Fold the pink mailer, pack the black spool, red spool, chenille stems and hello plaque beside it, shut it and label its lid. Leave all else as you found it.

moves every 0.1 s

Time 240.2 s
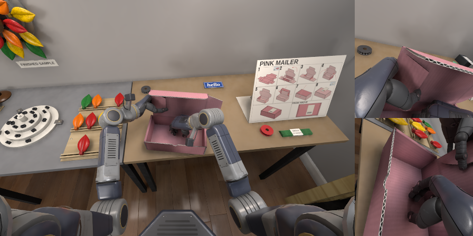C552 R501655346501600508413497548027t509528624i525570625m506569626r490540567l479539560e552633266 L486627363588546509510500401003t516464621i520445622m505446623r488446621l472442609e451634261 E500552

Rt509497501 Lt500487496i500507499m500512496
Rt510496501i498499501 Lt500490497i500506499r500503499l500505500
Lt501486495i500507498m500512495r500503499
Rt509495501i498499500 Lt501482493i500508497m501513494r500504498l501501500
Lt502480492i500509496l502502499
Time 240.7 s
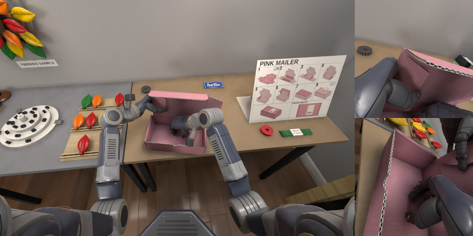C552 R501655346501600508412497548028t514526624i524569626m506569626r490540567l479539560e553633266 L486627363588546510510501401003t515466622i520448623m506449625r488448621l472446610e451634260 E500552

Rt508495501 Lt502477491i500511496m499515493r501504498
Ri499500500 L500499499i499510497
Lm500515493
Rt503495501
Rt502495501
Rt501494501 Lt501488496i500505498m501508496r500501499l500501500
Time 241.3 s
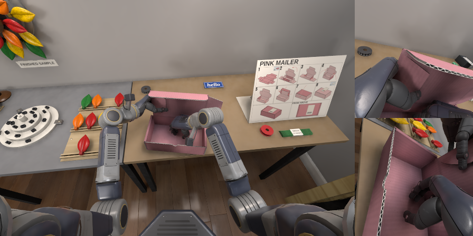C552 R502655346502600508412498548029t518525624i523569625m506569626r490540567l479539560e552633266 L485627363588546510510501401002t515467623i520449624m503450625r488448620l473447609e451634260 E500552

Lt501500500i501500500m501500500r500499500l500499500
Rt500494502 Lt500501500i500498500m500498500r500498500l500498500
Rt500494502i501501501 Lt501502500i500497500m500497500r500497500l500497500
Rt499494502 Lt500503499i500496500m500497499r500496500
Rt499493502 Lt501507500i500490501m500487501r500492500l499490500
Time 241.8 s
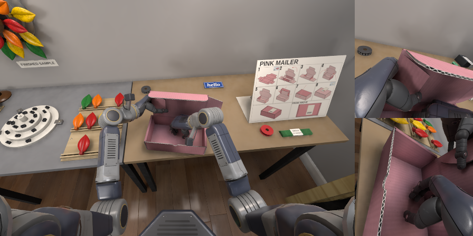C551 R502655346502600508413498549029t518525624i523569626m506569626r490540567l479539560e552633267 L485627363588546509510500401012t514472623i520445624m503446626r488444620l472443609e451634261 E500552

Rt498492502i501501500 Lt501516500i500481501m501477499r499481501l501484500
Rt497492501 Lt501526500i500476501m501471499r500477501l500476500
Lt501525500i500481501m501481499r500482501l501483500
Rt496491501i501501500 Lt501519499r500488500l501489500
Rt496491501 Lt501510499i500496500l500494499
